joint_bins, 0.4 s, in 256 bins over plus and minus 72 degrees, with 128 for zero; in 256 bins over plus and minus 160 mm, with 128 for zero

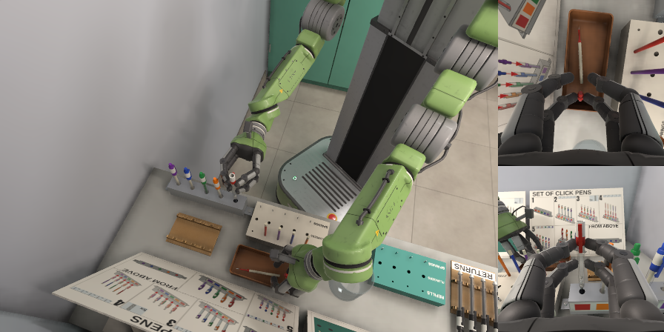R joints -17 -27 44 57 136 -28 -35, 566 30 135, 82 57 -1, 57 -82 0, 7, tips 18 -12 146, 18 11 146, -18 11 146, -18 -11 146. L joints 16 5 40 48 52 -102 54, 588 255 44, 24 -29 -93, -77 -64 0, 19, tips 18 17 146, 18 -18 145, -18 -12 147, -18 11 147. Torso joints 753. Base. Camera 745 354 833, -29 -42 -86, -80 59 -2

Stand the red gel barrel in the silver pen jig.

128 131 124 127 132 127 125 0 128 128 128 128 128 128 128 128 128 128 128 128 129 121 148 132 139 106 144 39 128 128 128 128 128 128 128 128 128 128 128 128 128 128 128 128
